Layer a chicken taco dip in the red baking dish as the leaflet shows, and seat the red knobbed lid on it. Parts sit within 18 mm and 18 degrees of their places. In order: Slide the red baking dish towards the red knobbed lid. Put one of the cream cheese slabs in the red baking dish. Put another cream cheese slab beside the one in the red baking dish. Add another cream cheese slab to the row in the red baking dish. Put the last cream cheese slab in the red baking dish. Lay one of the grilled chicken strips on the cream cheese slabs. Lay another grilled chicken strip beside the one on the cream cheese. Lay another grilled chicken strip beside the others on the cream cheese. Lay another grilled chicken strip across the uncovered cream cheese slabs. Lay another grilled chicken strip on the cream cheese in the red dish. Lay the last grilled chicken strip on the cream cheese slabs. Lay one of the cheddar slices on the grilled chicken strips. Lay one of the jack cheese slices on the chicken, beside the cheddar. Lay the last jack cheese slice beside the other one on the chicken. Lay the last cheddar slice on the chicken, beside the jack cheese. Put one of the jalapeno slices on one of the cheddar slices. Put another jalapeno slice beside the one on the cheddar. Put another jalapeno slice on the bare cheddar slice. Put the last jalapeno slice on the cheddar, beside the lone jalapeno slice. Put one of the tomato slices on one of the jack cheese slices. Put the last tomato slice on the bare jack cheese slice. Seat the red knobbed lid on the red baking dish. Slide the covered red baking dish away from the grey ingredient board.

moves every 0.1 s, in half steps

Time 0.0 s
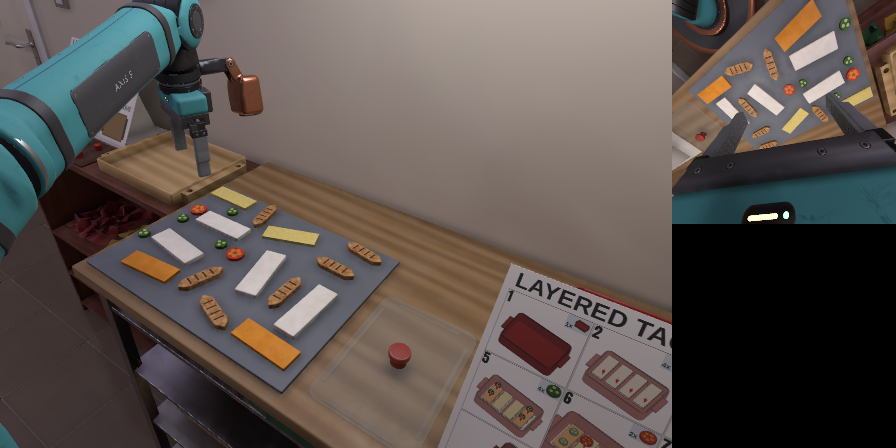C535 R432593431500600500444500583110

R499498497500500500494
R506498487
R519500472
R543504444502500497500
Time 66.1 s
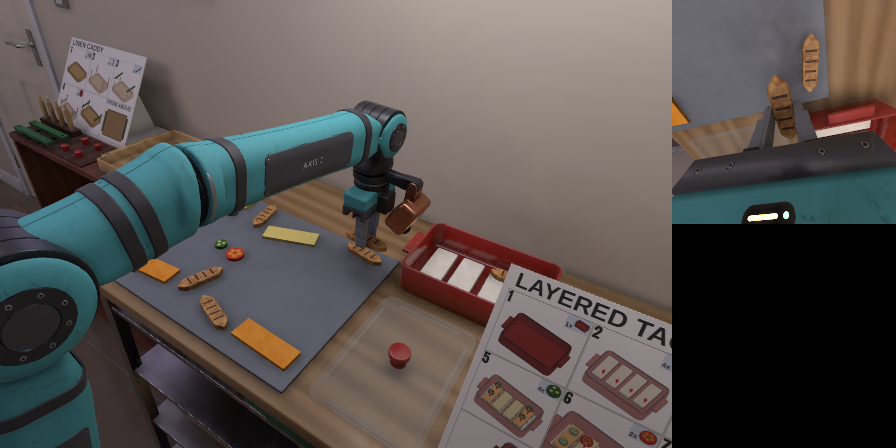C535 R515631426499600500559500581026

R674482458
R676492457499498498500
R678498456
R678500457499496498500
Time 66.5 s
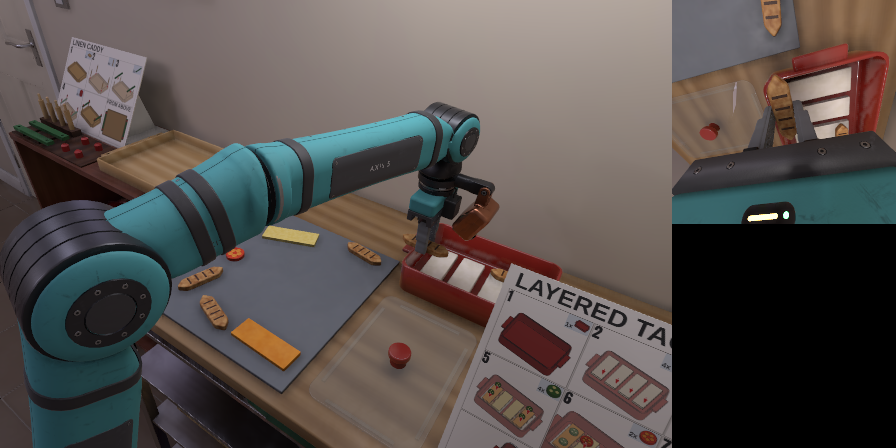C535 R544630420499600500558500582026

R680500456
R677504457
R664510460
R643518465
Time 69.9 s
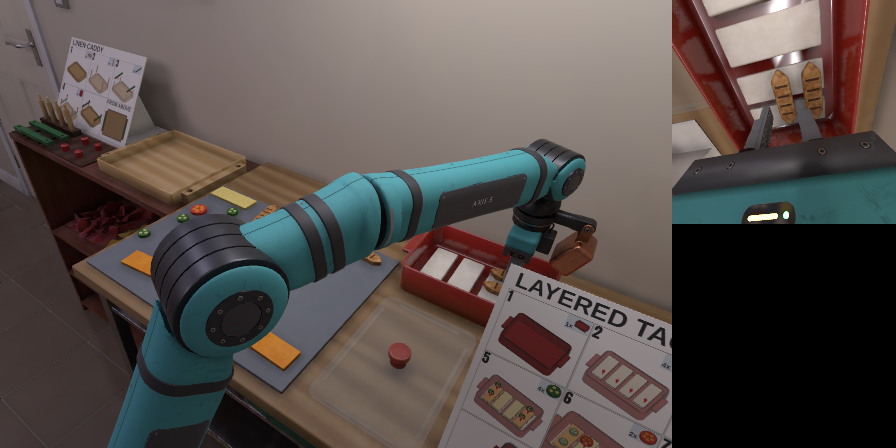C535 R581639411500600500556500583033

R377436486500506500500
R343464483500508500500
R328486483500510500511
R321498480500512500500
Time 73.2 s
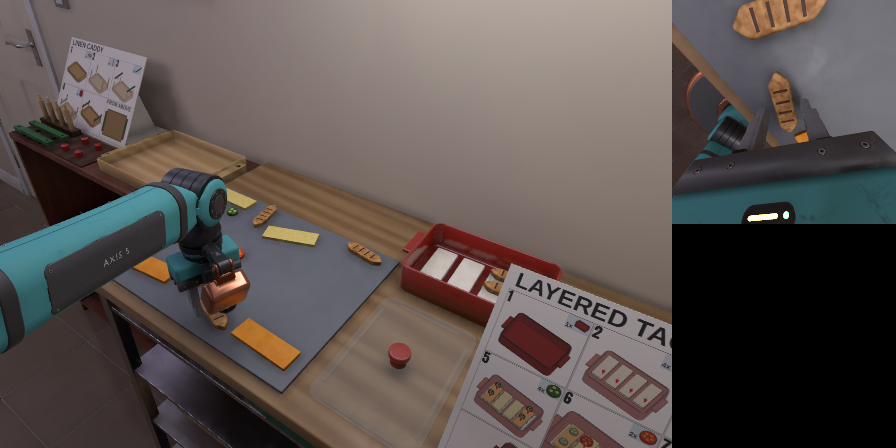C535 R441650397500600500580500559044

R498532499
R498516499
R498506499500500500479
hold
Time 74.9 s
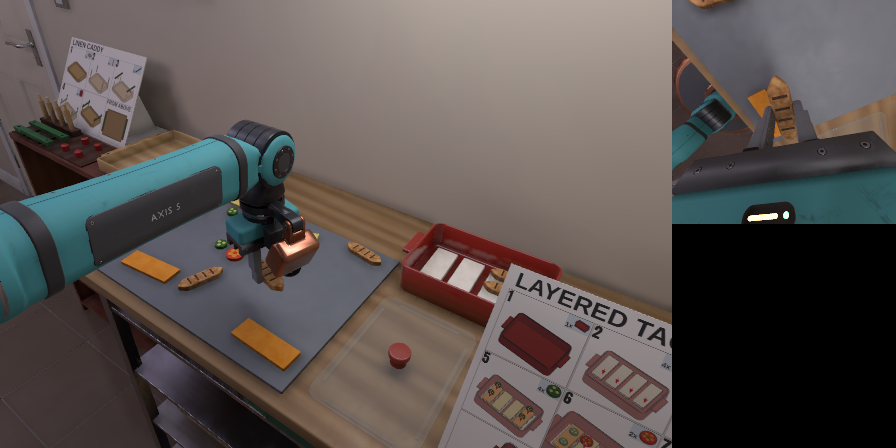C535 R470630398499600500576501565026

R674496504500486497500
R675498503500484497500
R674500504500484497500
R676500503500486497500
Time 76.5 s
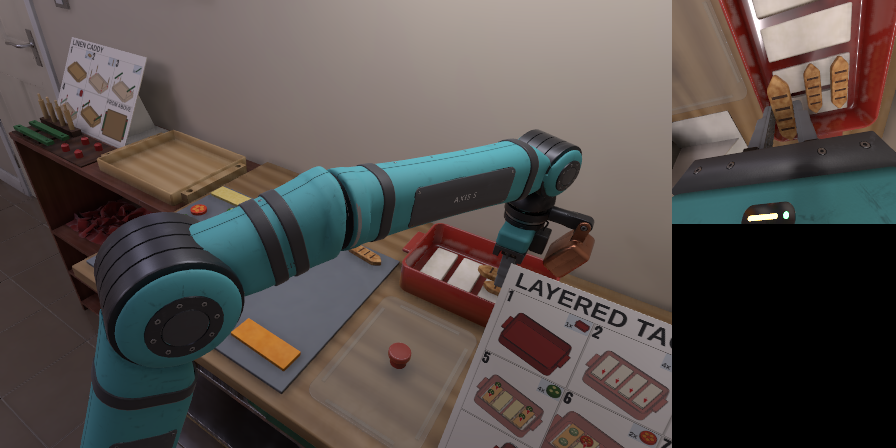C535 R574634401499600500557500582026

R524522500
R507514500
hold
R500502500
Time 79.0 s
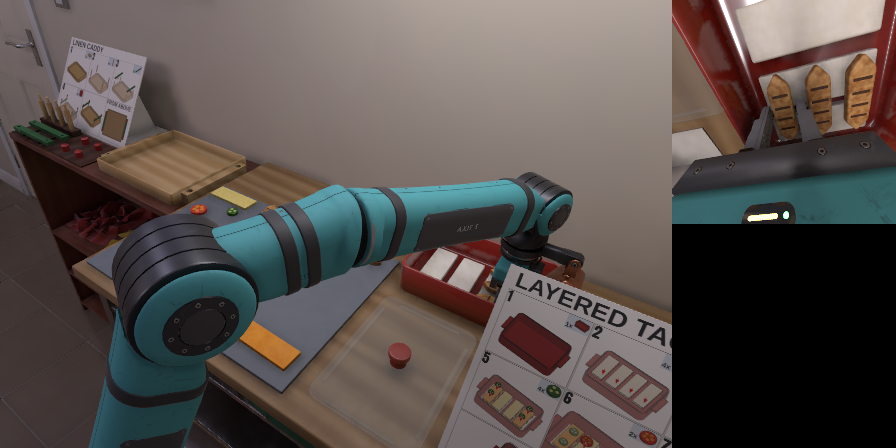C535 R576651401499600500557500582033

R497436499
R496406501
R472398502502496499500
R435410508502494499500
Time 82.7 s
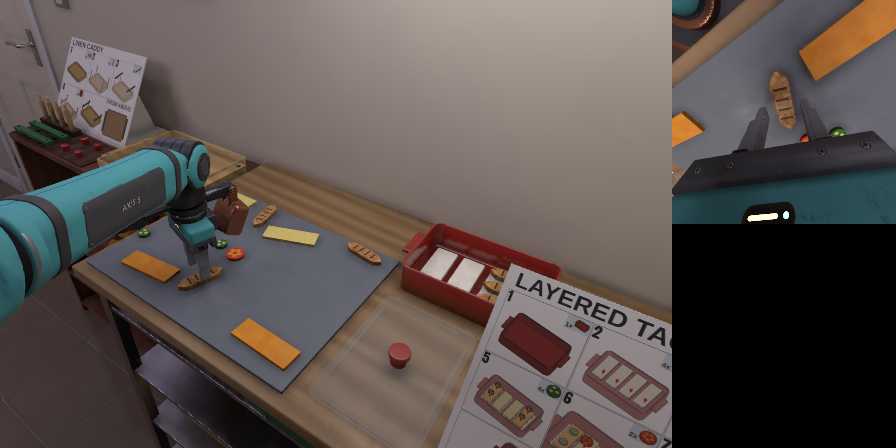C535 R430647420500600500438500578044

R500546497
R498532499
R500516497
R498506499500500500479
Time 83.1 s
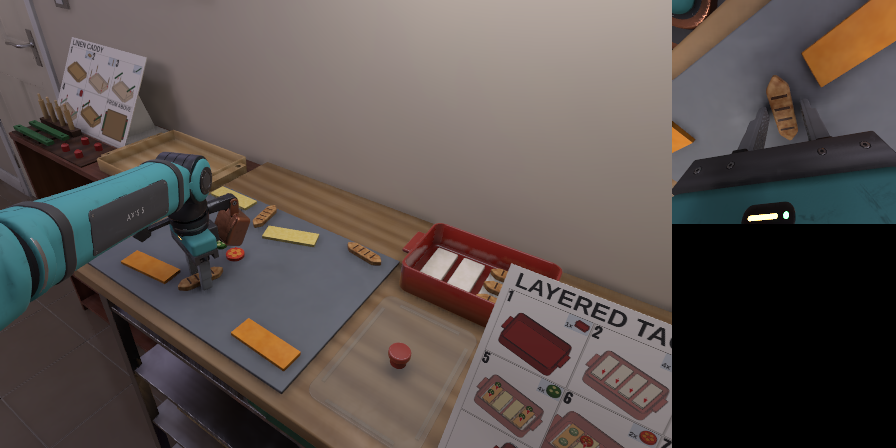C535 R430654420500600500438500578042

hold
hold
hold
R500494497
R500476497
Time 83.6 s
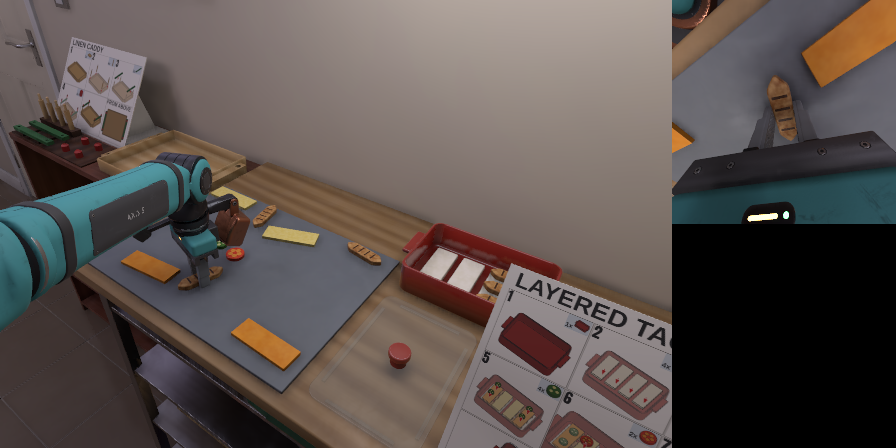C535 R430654420500600500438500578026

R501454498
R508420499501502498500
R521396499500504500500
R557392505500510500500
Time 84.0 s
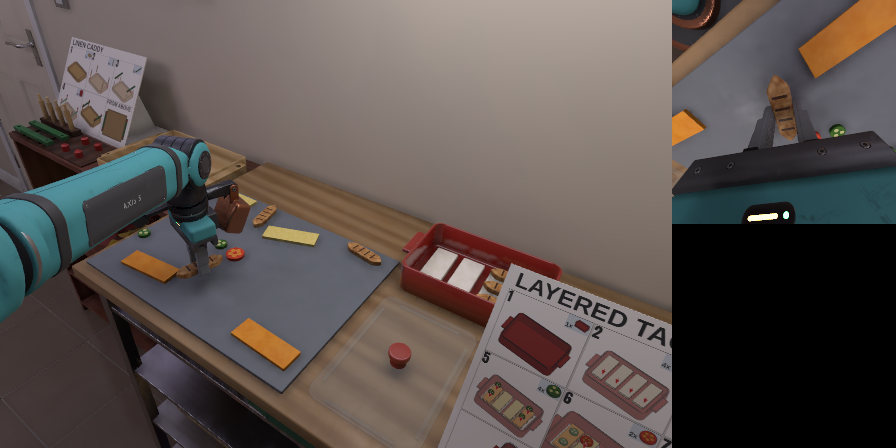C535 R431644420500600500438500579026

R595406511500518500500
R632434515500530500500
R655458519500540500500
R665478519498548499500
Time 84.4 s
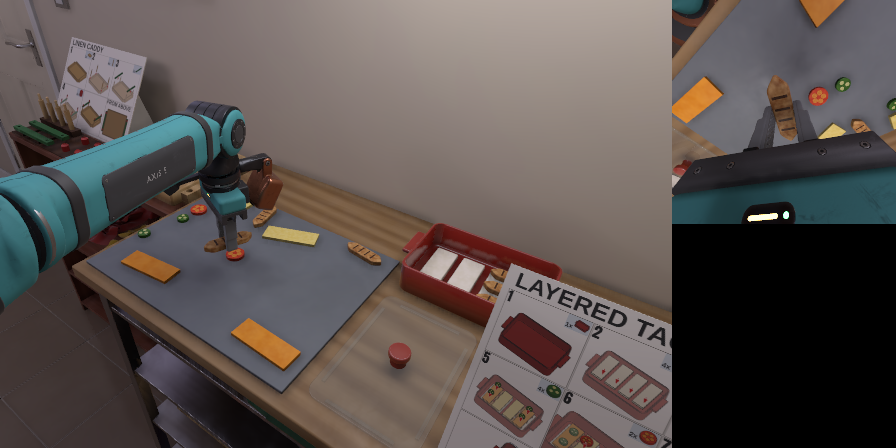C535 R448631422499600500450499586026

R671490521499552497500
R673496521499556497500
R674498519499556497500
R674500520501556498500
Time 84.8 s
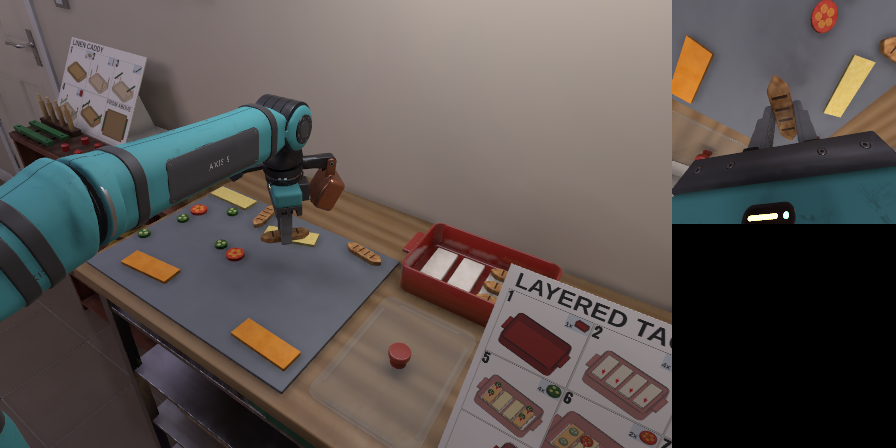C535 R476630426499600500477500597026

R674500521500556498500
R675500519500556498500
R675500520498556498500
R674500520498556498500
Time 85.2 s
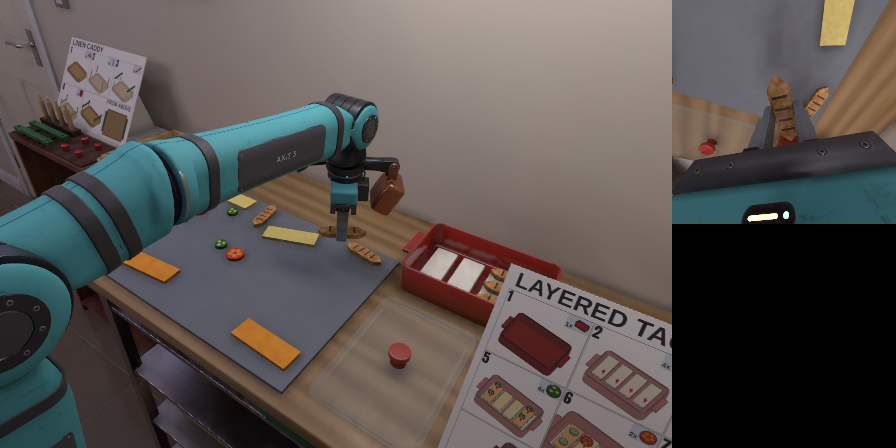C535 R500630429499600500504500600026

R674500521500556498500
R673500520500556498500
R673500521500556498500
R672502520499550498500
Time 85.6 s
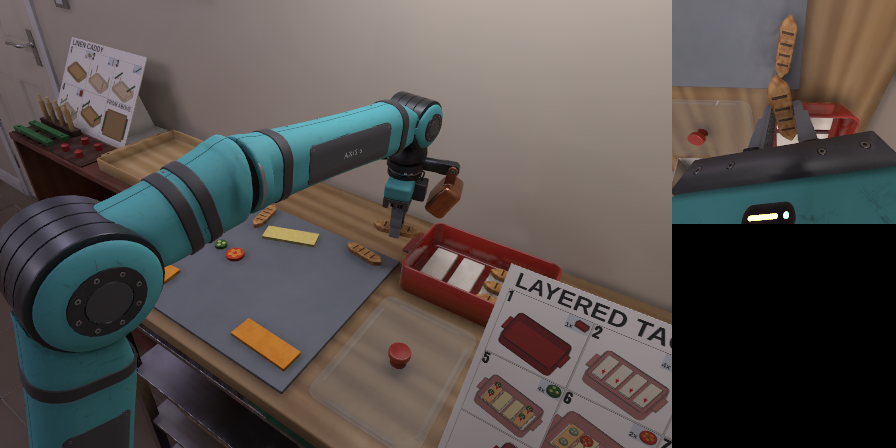C535 R531630433500600500538500593026

R671506521499542498500
R654514518500528500500
R631522516502518499500
R591526510
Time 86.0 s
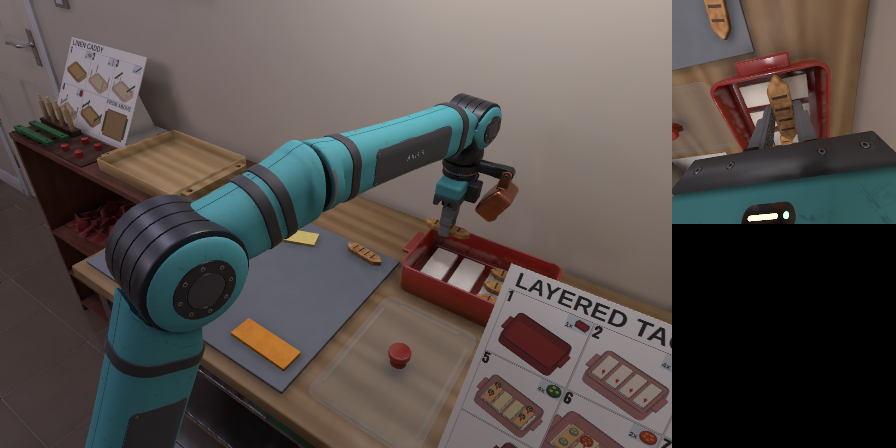C535 R557632437499600500555501584026

R553526504
R523520502
R507514500
hold
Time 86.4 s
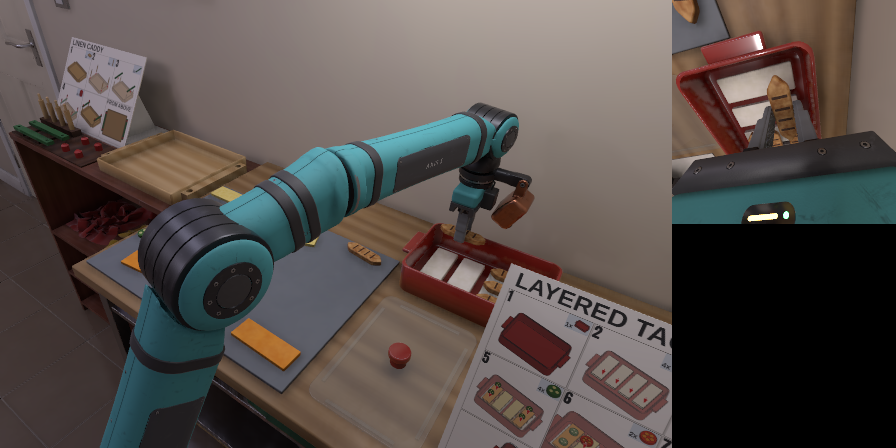C535 R563636437500600500556500583026

hold
hold
hold
R499514498
R499532498
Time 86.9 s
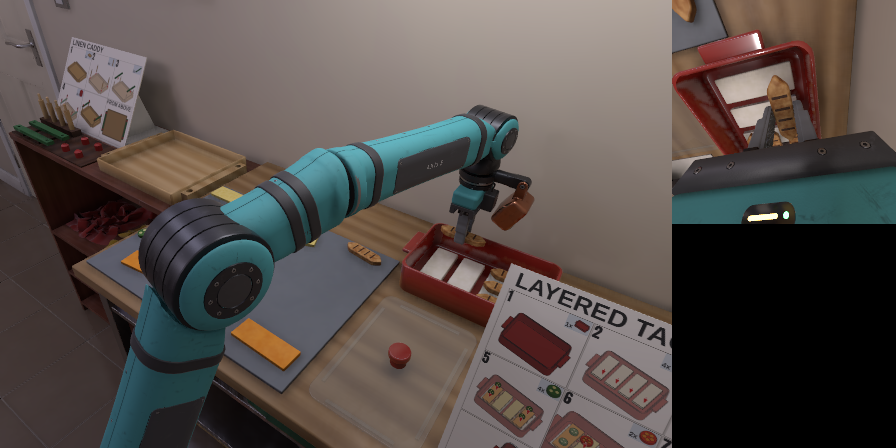C535 R564637437500600500556500583026

R499554498
R499564498
R499560498
R499548498
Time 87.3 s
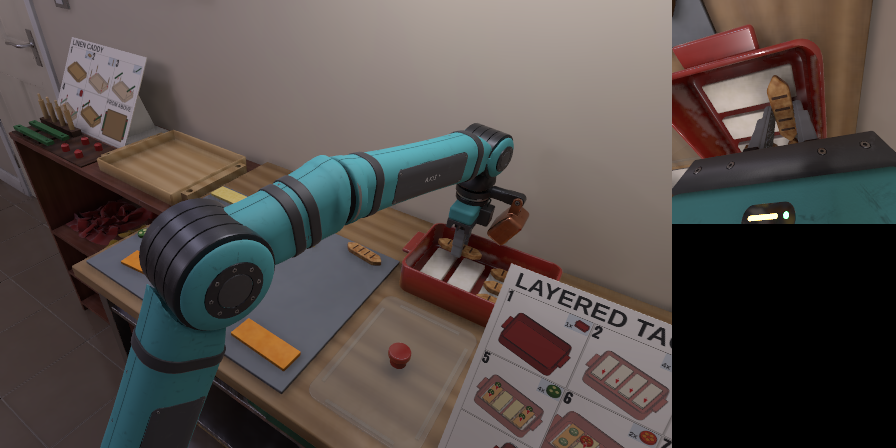C535 R564646438500600500556500583026

R499532498
R499520498
hold
hold
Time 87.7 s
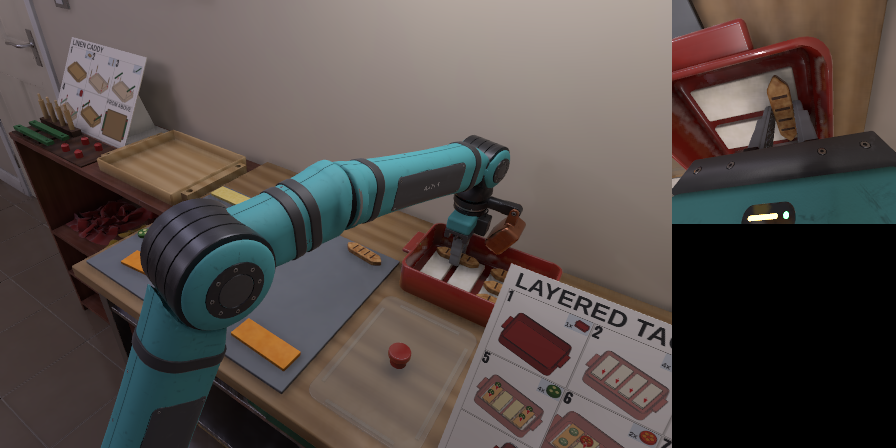C535 R564651438500600500556500583026

hold
hold
R499498498500500500510
R499498498500500500507
hold
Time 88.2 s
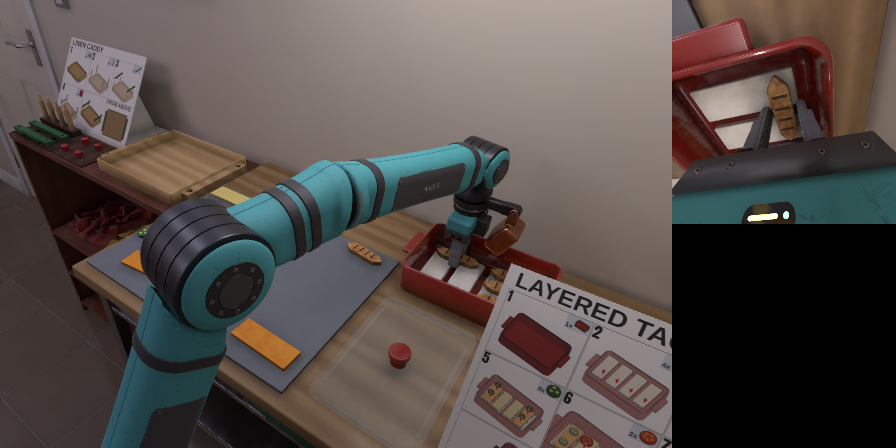C535 R564651437500600500556500583033

hold
R499486498
R499466498
R497436499
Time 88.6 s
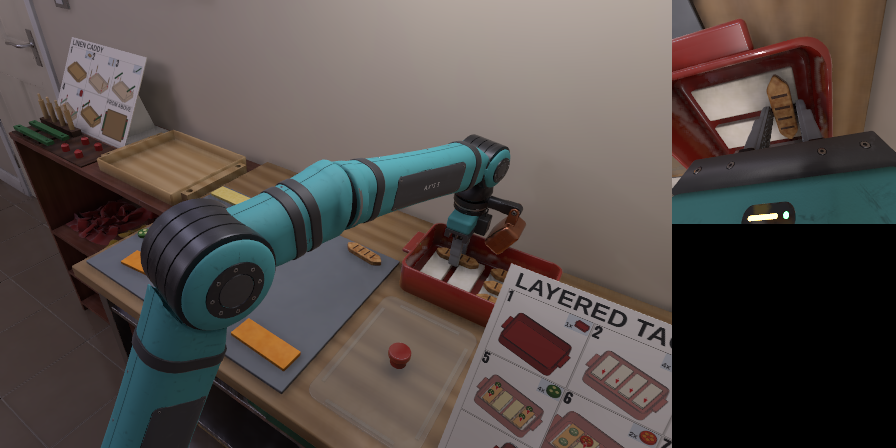C535 R564650438500600500556500583033

R496408501
R476400507500496500500
R442410518500490500500
R401434533500474500500
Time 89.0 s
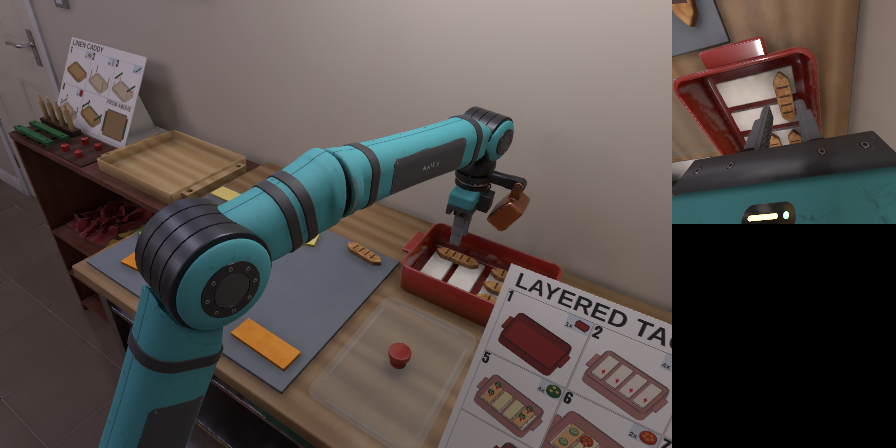C535 R561636439500600500555500584033

R369460545500454500500
R350482553500436500511
R342496555500422500500
R339502556500414500500
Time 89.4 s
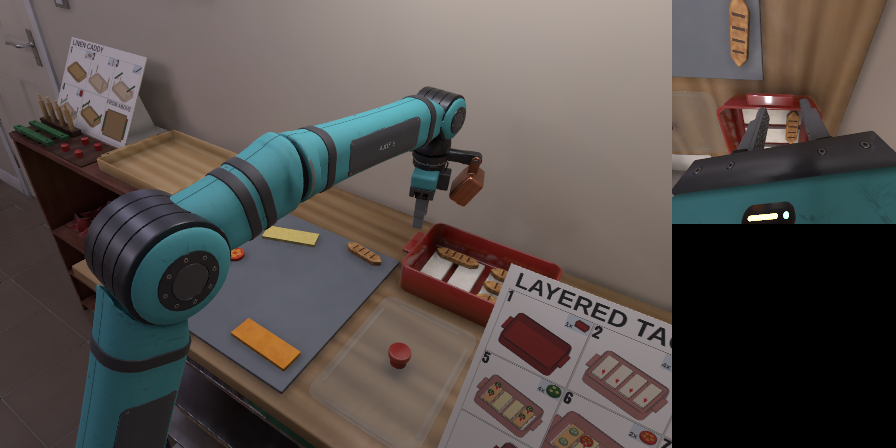C535 R538631447500600500527500596044

R339504556500410500500
R336506555500410502500
R337506554500410502500
R337506556500410502500
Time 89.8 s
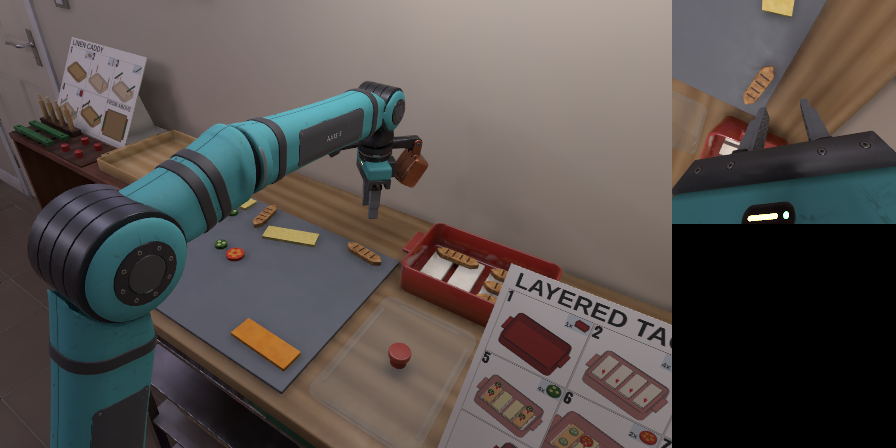C535 R513633456500600499478501597044

R337504555502410500500
R337506555502410501500
R338506556502408501500
R338508555501414503500
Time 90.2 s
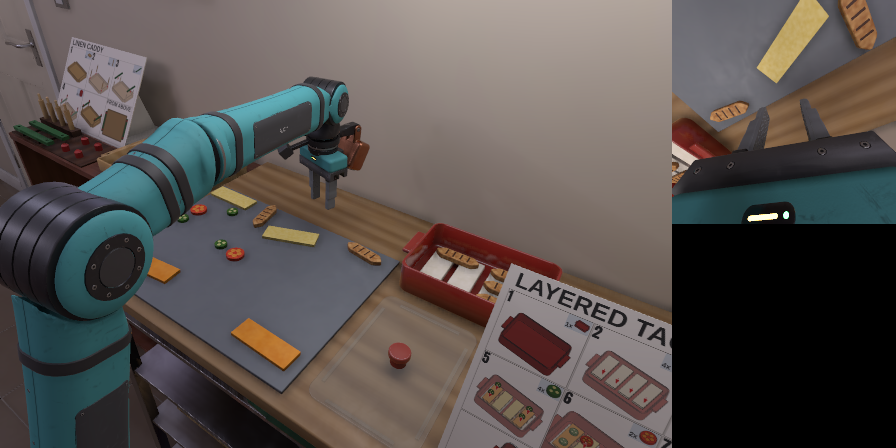C535 R487634465501600500433501574044

R339512557500422503500
R349520551501440502500
R368528545501460502500
R401534531501478502500
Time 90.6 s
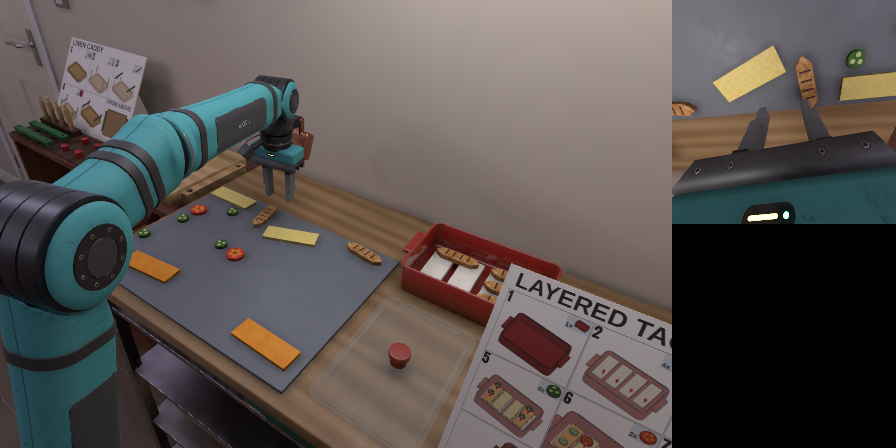C535 R462637474501600500411501545044

R438534520
R469528510
R488520503
R496512500
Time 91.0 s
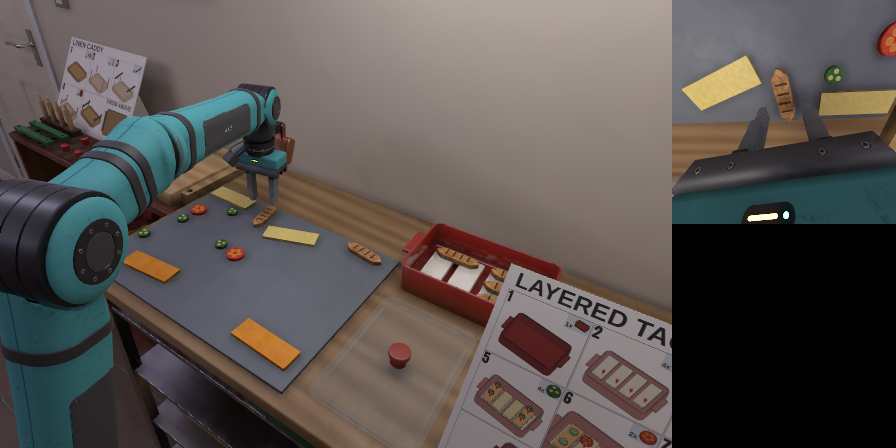C535 R454642477500600500409500541044

hold
hold
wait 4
R500496496
hold
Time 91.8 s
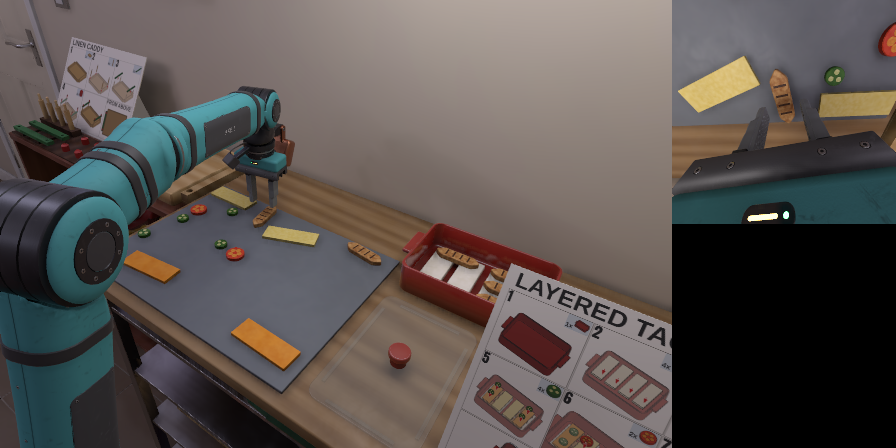C535 R454643477500600500409500541044

hold
R501512497
R501530497
R501548497
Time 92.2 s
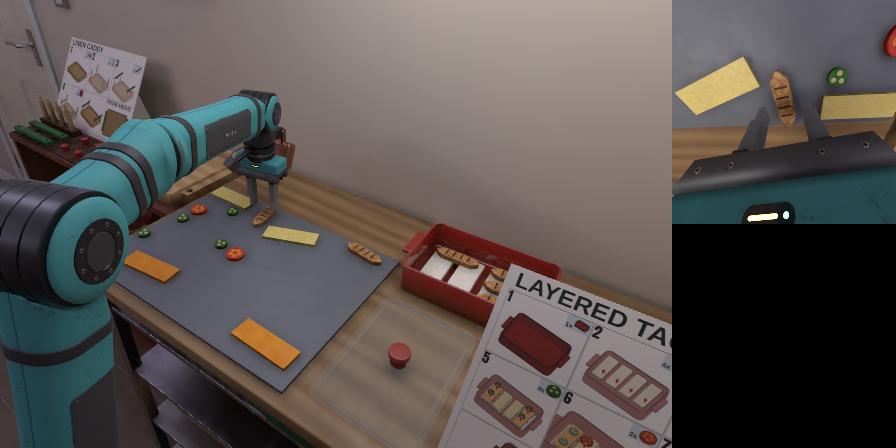C535 R454646477500600500409500541044

R499554498
R499544498
R499530498
hold
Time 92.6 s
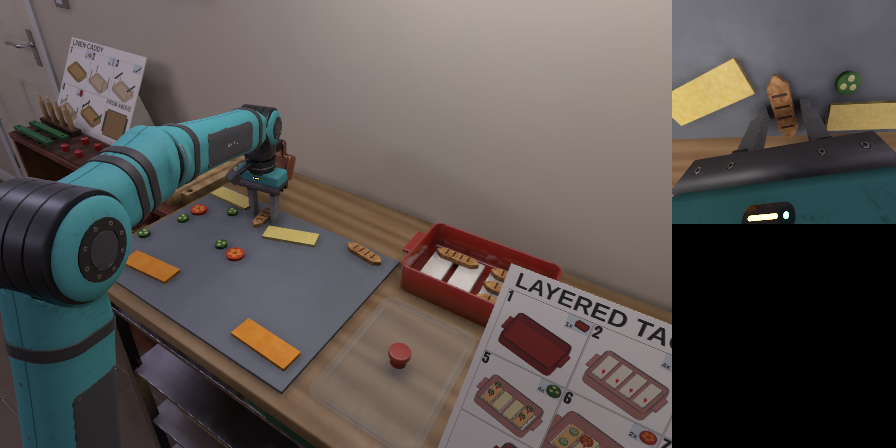C535 R454653477500600500409500541044

R500506496500500500479
hold
R499498498
hold
R499494498
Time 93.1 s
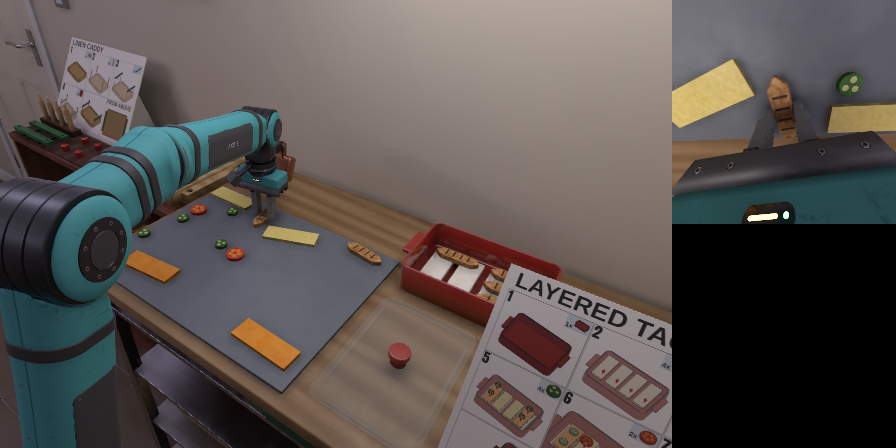C535 R454654477500600500409500541026

R499476498
R501450497
R510414493502502499500
R524390485500508500500
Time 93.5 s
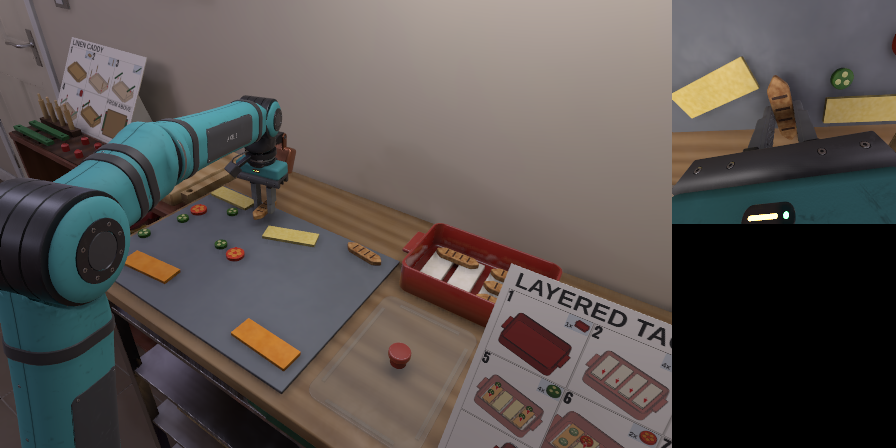C535 R455646477500600500409500542026

R560390468500522500500
R596406451500538500500
R631436435500560500500
R648460425500576500500
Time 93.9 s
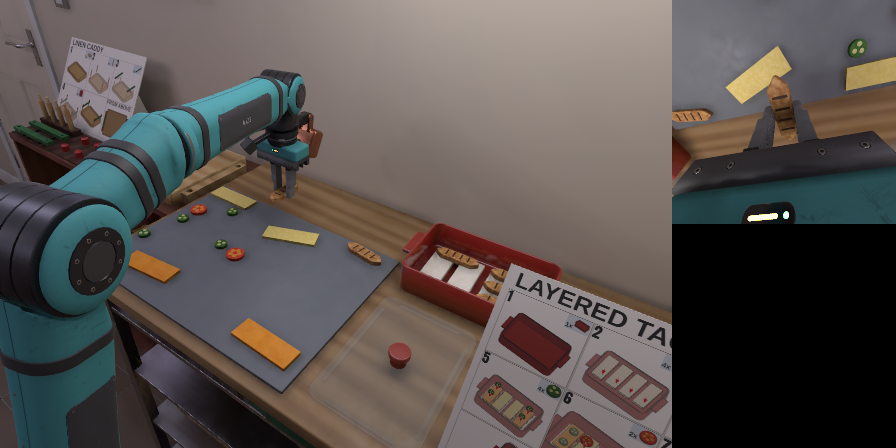C535 R471632469500600500421500561026

R657480421500588500500
R660490419499592498500
R662496419499594499500
R662498420499594497500
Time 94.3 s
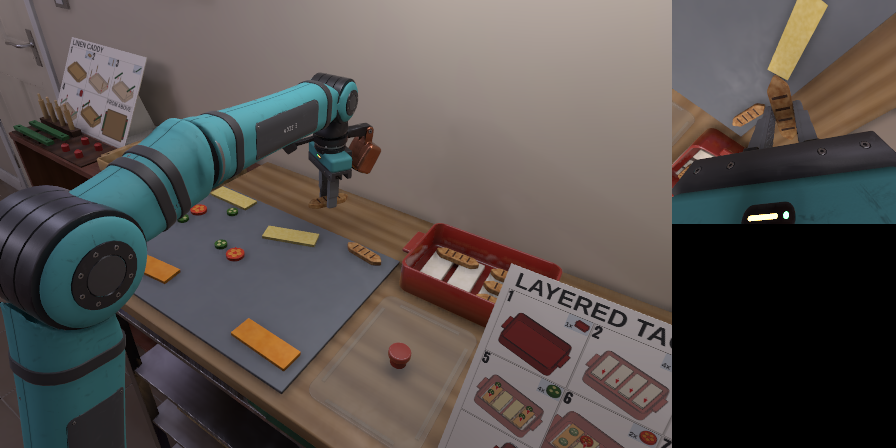C535 R496630457499600500460499592026

R663498419499594497500
R663498418499594497500
R663498418498594498500
R663500419500594498500
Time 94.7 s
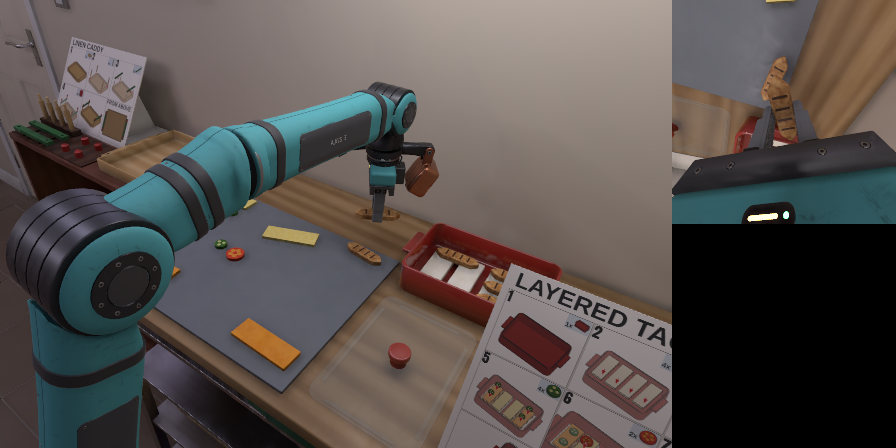C535 R522630445500600500512500599026

R664500419500588498500
R660504420500578500500
R648510426500560500500
R628518434499540498500
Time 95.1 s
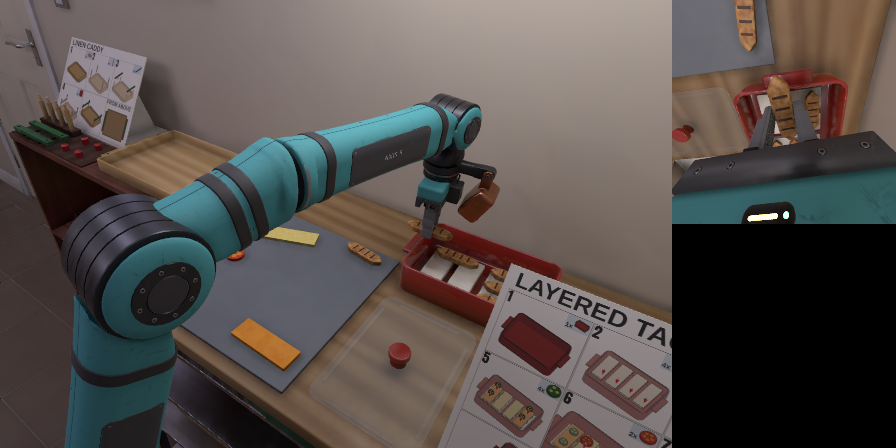C535 R547631433499600501551500586026

R593524454
R558526471
R527522487499502498500
R512516492
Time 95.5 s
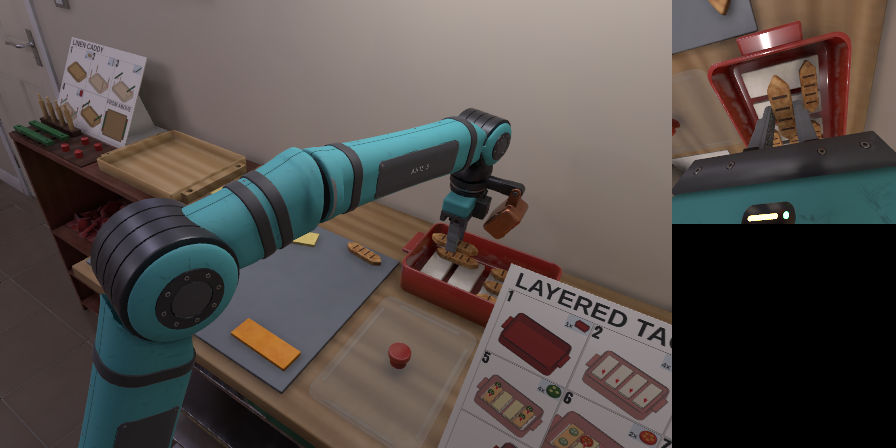C535 R557635428500600500556500583026

R502508496
hold
R499500498
hold
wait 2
